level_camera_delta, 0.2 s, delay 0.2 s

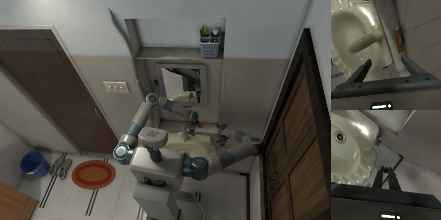R 214 1944 994, 0 100 0, 97 0 26, 17. L -3 1807 1094, 3 98 19, 34 -19 92, 110. Base. Camera 2827, -11 80 58, 99 14 0

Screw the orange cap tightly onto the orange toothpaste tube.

R500500500500500500495 L494599536498482506500 B500500500
